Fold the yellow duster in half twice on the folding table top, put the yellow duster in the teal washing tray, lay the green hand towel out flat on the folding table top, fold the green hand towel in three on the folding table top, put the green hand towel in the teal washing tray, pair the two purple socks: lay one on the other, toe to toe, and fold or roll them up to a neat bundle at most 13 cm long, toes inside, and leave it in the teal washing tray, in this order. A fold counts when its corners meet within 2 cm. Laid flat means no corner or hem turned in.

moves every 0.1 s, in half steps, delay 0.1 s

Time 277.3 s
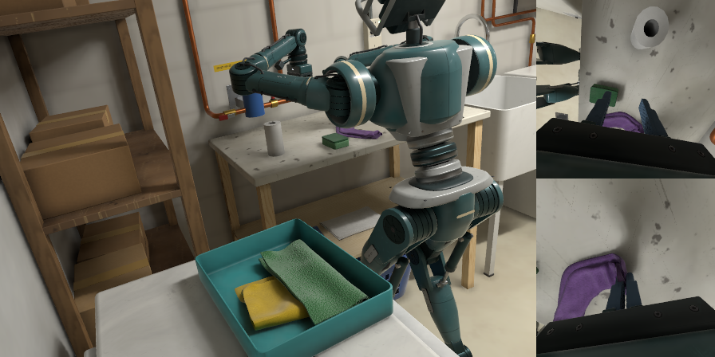C521 R566615675501600505513495599005e638553652 L522580628500600500462500593050e477544571

R500496496503496499500
R499492491504492500500
R502486486508486501500
R502480479511480500500
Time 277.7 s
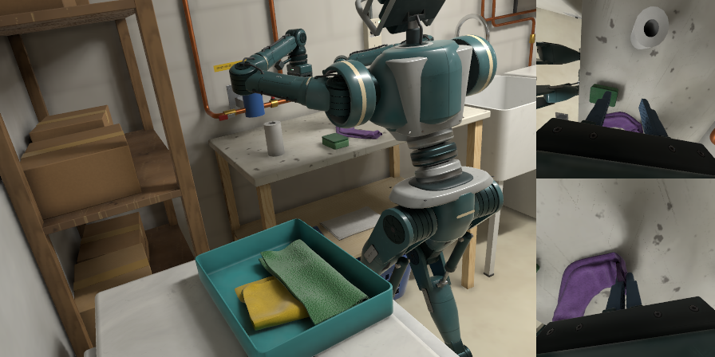C521 R567614673500600508507492599005e640552652 L522580628500600500462500593050e477544571

R502478470513474499500e516474498
R500480463515470500500
R500488459514472502500
R500500454514472502500
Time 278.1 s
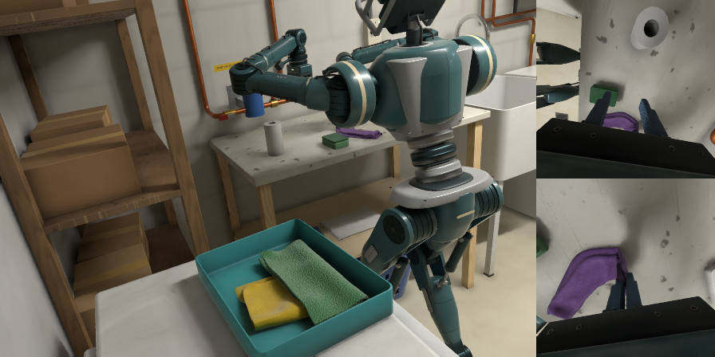C521 R567610665497598519486481597005e643547652 L522580628500600500462500593050e477544571

R498514454516474502500
R497524455516478504500
R499528461514482504500
R500526470510486502500
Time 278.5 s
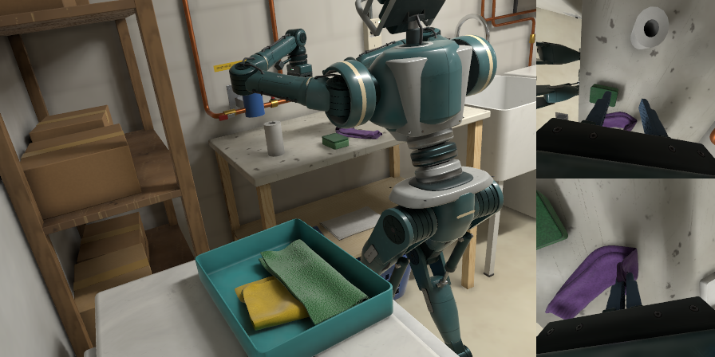C521 R567613657491596528472470591005e645547652 L522580628500600500462500593050e477544571

R500522480506490502500
R499514491504494502540
R500506496
hold
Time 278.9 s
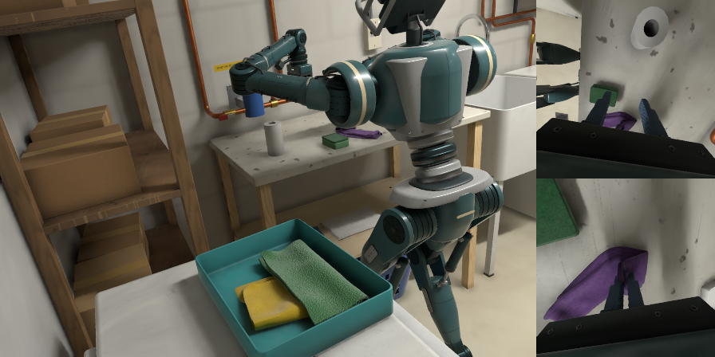C521 R567617653488594532466466588018e645549652 L522580628500600500462500593050e477544571

hold
hold
hold
hold
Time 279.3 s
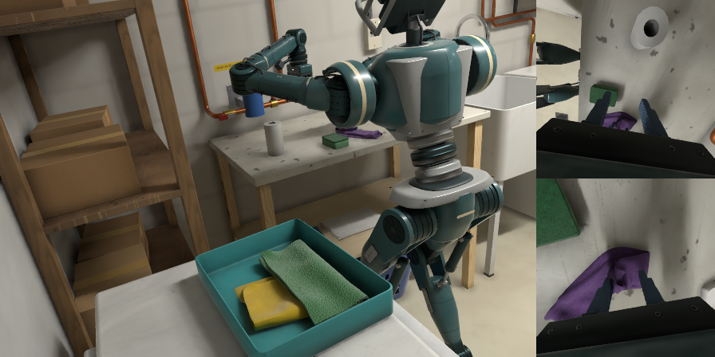C521 R566617653488594532466466588045e645549652 L522580628500600500462500593050e477544571

R502496496498500499500
R504492491496500498500
R509484484493498497500e505484498
R513474479489494495507
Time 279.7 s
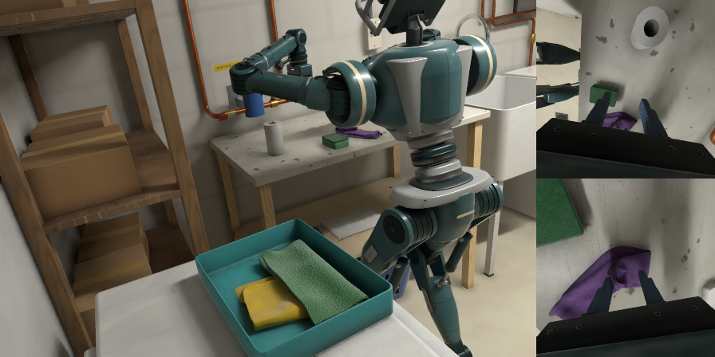C521 R568615651489595529465469589045e645547652 L522580628500600500462500593050e477544571

R518466477487486495500
R523462477487480495509
R528466475490476494500
R532476470490472494500
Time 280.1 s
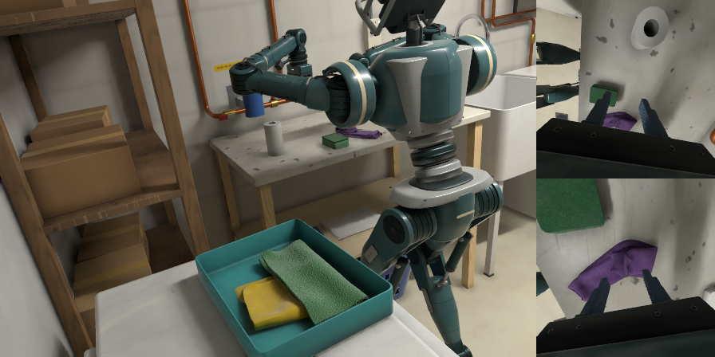C521 R573607645490598519452479585057e651544652 L522580628500600500462500593050e477544571

R534488460487472490500
R535500452484474487500
R532508450484478487500
R529512456485482489500e504502500
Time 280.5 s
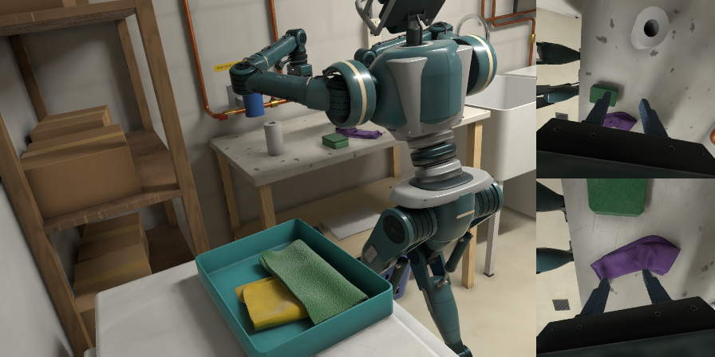C521 R580607636496600506435493575057e655544651 L522580628500600500462500593050e477544571

R522510468490486492500
R512506481493492495500
R504502491
hold
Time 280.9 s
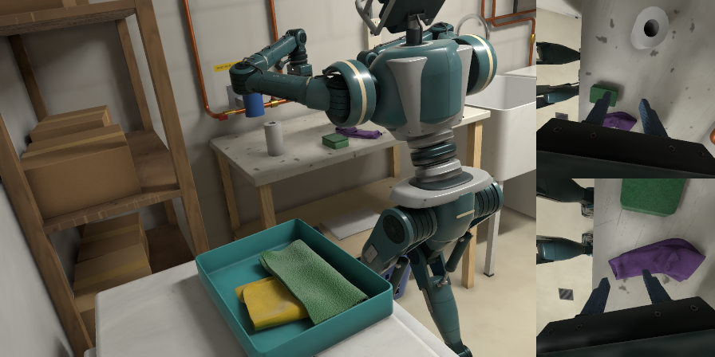C521 R583608631500600500429500571057e656544651 L522580628500600500462500593050e477544571

R501500498
hold
R500502500
R503510499
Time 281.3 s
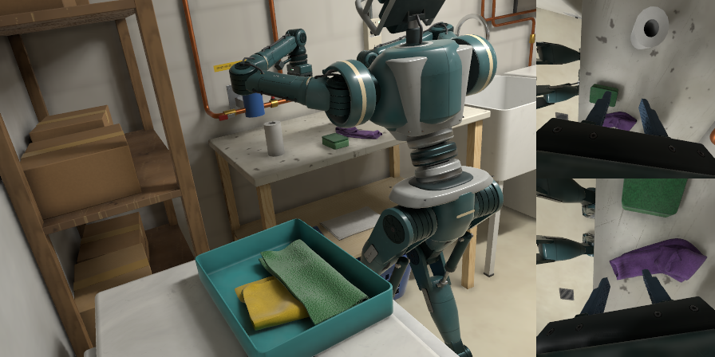C521 R583608630500600500429500571057e656545651 L522580628500600500462500593050e477544571

R506520496502500501500
R512534492505500504500
R515546489507500505500
R514550488505500504500
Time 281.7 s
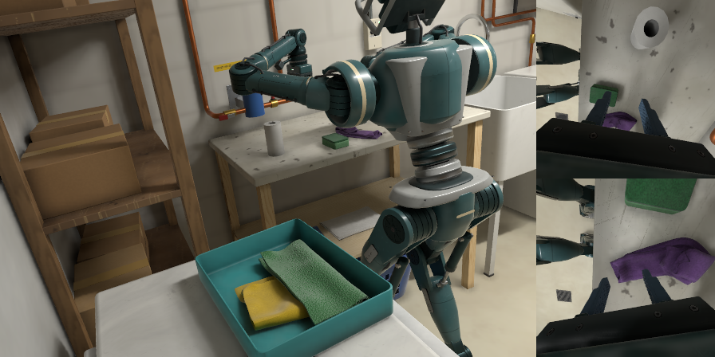C521 R585614629498600503429497571057e657547652 L522580628500600500462500593050e477544571

R510546491503500503500
R506540496
R502532501
R500522500
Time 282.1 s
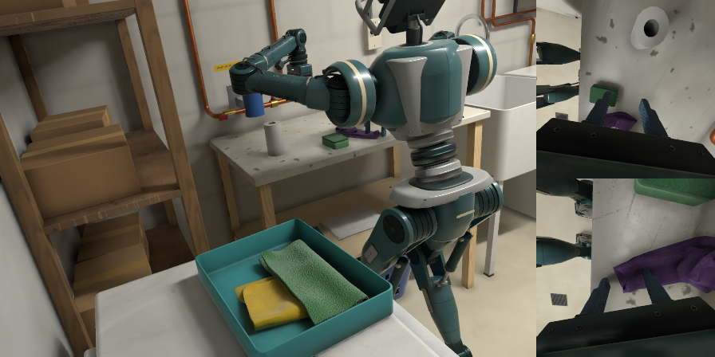C521 R587623627496600504429494570057e658552652 L522580628500600500462500593050e477544571

R500512500
R500510500
hold
hold
R497510503502500501491
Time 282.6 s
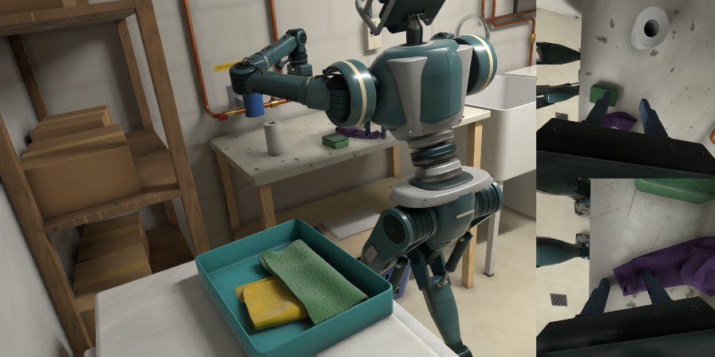C521 R587625627496600504429494570057e658554652 L522580628500600500462500593050e477544571

R493512506502500501482
R489512511503500503500
R490512513503502503484
R490510513505502504500
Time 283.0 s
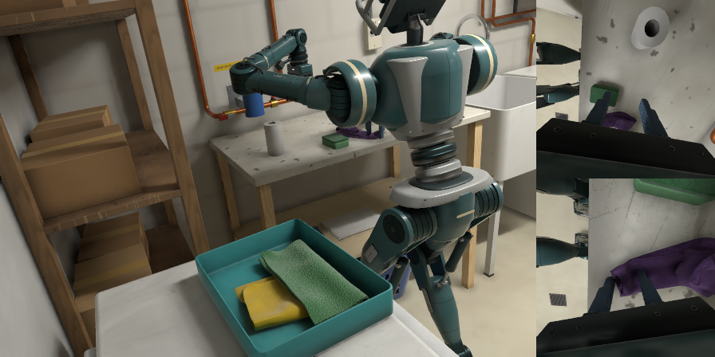C521 R586625628495600505429493570035e657554652 L522580628500600500462500593050e477544571

R491510511504500506488
R491510511506500507500e498498499
R491512511506500507490
R489512511503500503490
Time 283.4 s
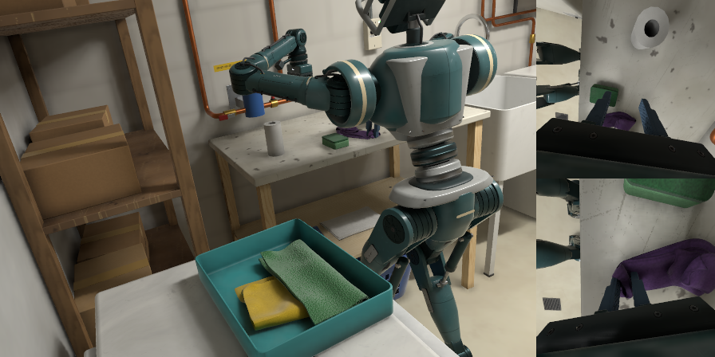C521 R585625630492599508430488570020e657553652 L522580628500600500462500593050e477544571

R491512511500500500493
R491514511496500494494
R492516508491500490500
R495514507
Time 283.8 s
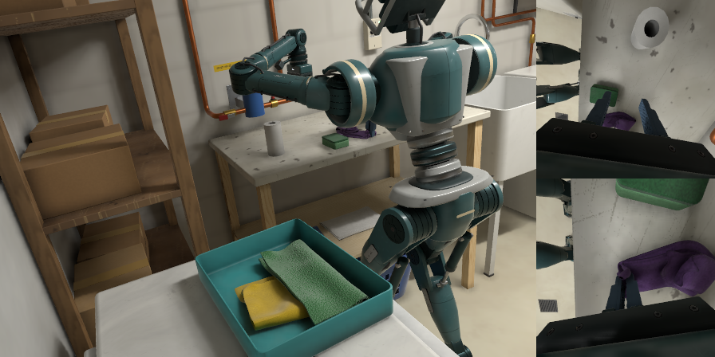C521 R583625632492599509430488570006e656553653 L522580628500600500462500593050e477544571

R498512506
R498506506496500498490
R495498507495500496500
R492484510494500493500
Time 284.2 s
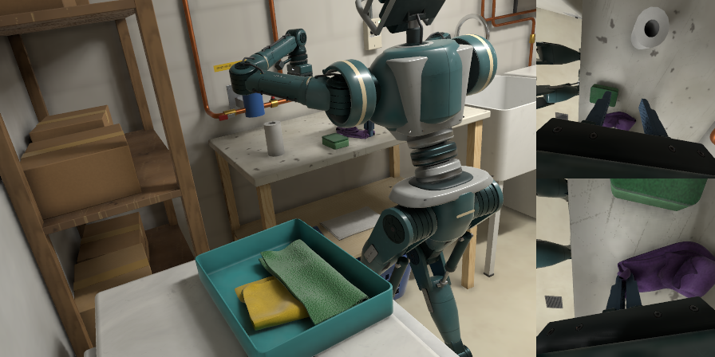C521 R582625633494600506429492570005e655553653 L522580628500600500462500593050e477544571

R486468512492500492500
R486458512490500492500
R489460511490500492500
R491470507494500493500
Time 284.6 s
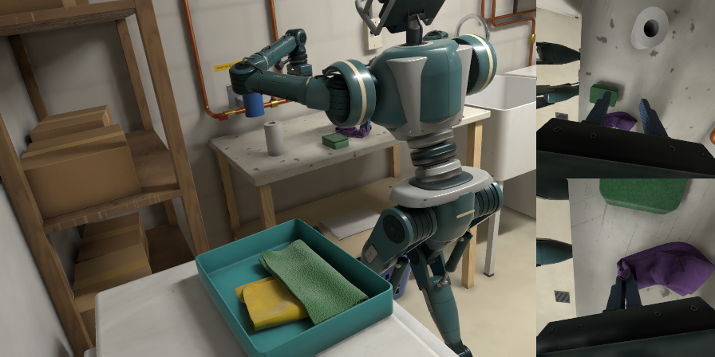C521 R580619635500600500429500571005e652551653 L522580628500600500462500593050e477544571

R493482506495500496500
R497492503
R500498500
hold
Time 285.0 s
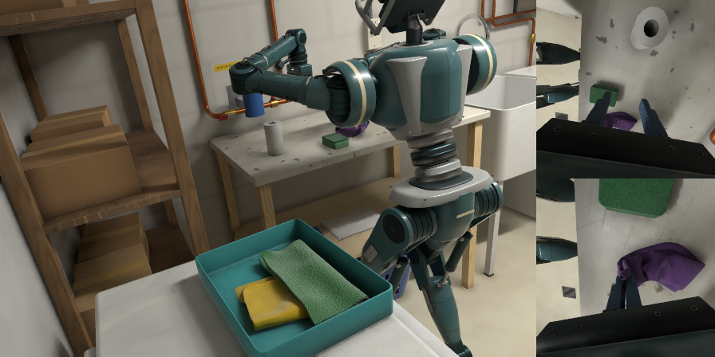C521 R578614636504600496429505570005e650549652 L522580628500600500462500593050e477544571

hold
R498496504499504497500
R496490509497510497500
R494480515497516497500
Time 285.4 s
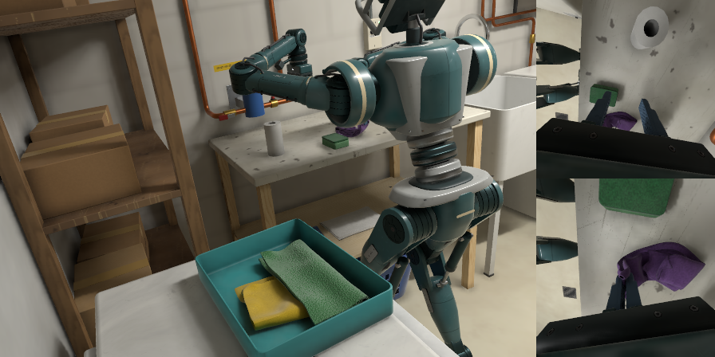C521 R578613637504600496431506572005e649548652 L522580628500600500462500593050e477544571

R493472521495522496500
R491468527493528497500e493484497
R487468531492532494500e486484496
R483478536492534494500e479492498
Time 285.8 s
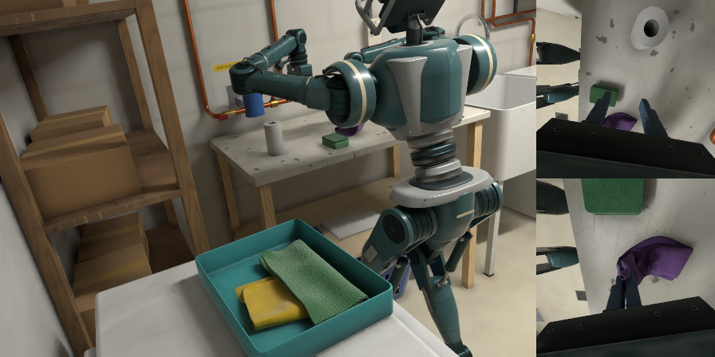C521 R576607642506599490446511583005e647545652 L522580628500600500462500593050e477544571

R479488539491534496500
R478500543491534496500
R475508544491532496500
R476518542493530497500
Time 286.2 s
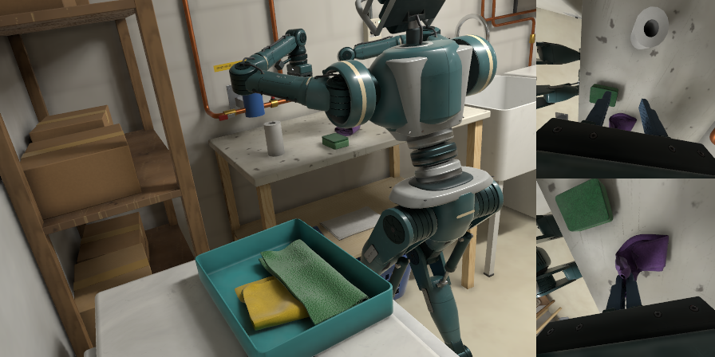C521 R572605650506598483467518592005e643546652 L522580628500600500462500593050e477544571

R478526538492528499500
R481530529492522499500
R486530522494516500500
R492524514496512498500
